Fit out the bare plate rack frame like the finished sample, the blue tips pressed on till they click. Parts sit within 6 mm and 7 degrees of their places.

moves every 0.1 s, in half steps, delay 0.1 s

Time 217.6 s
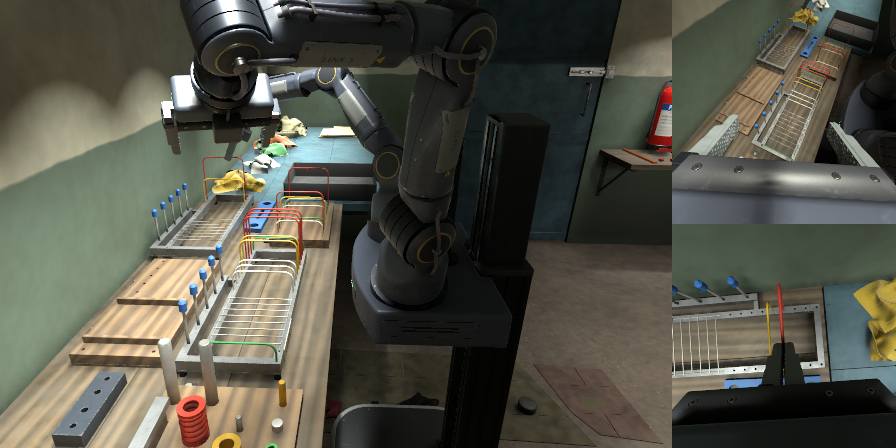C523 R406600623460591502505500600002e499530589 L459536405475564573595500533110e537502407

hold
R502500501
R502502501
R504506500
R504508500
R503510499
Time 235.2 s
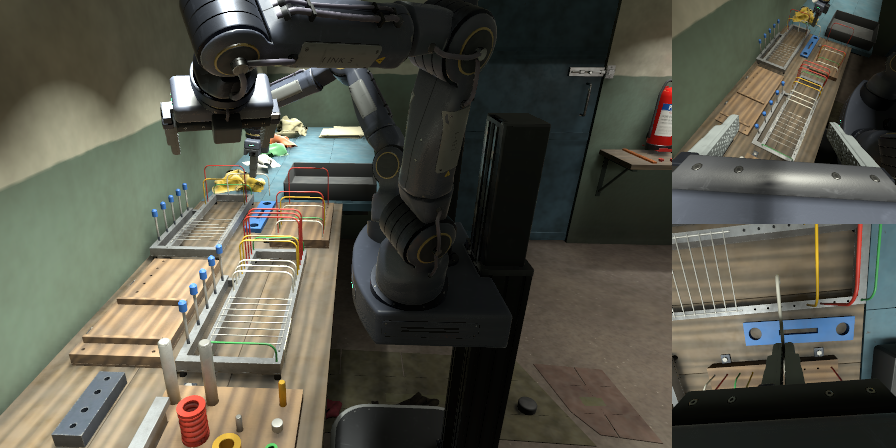C523 R425609603487599499505501600002e504524585 L459536405475564573595500533110e537502407

R404522501
R415538500504500501500
R446546501
R474544501
R495526502
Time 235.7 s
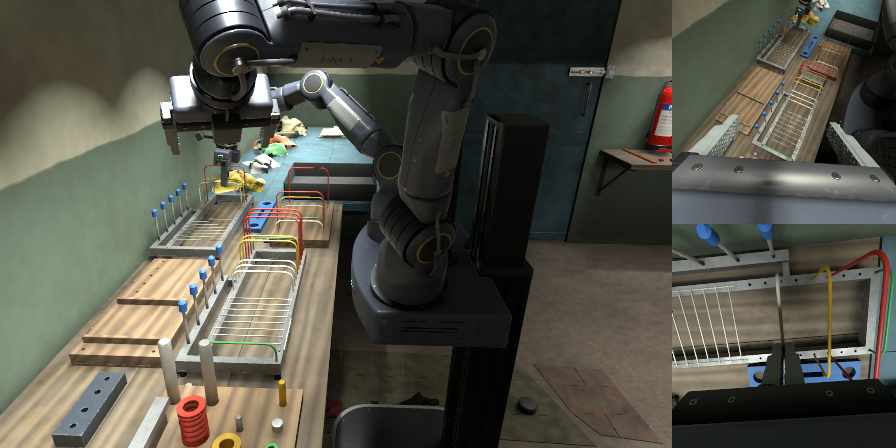C523 R406619603487599501505500600002e487538585 L458536405475564573595500533110e537502407

hold
hold
hold
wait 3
R503496499
hold
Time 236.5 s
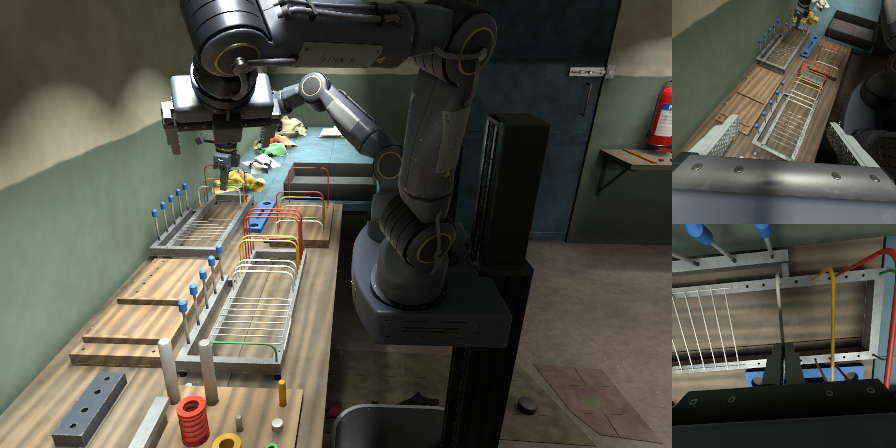C523 R406620603486599501505500600002e487539585 L459536405475564573595500533110e537502407

hold
hold
R502502501
R502506501
R499508502
R500510500
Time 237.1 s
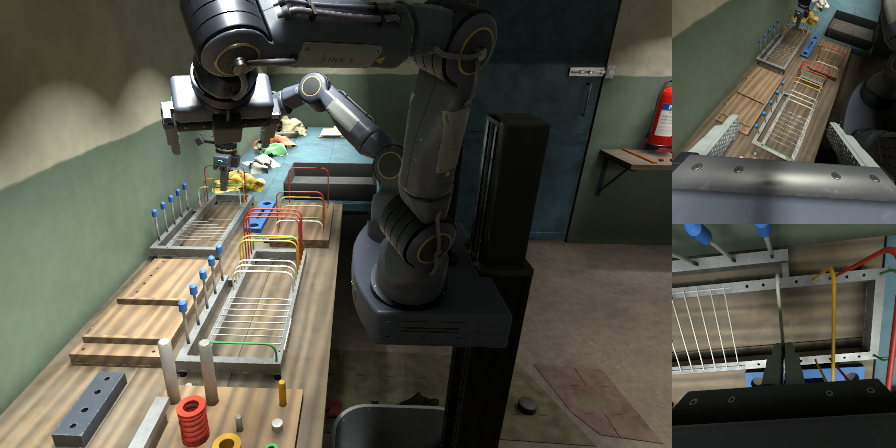C523 R406621603486599501505500600002e487539585 L459536405475564573595500533110e537502407

R503510499
R503510499
R502510501
R502510501
R503508499
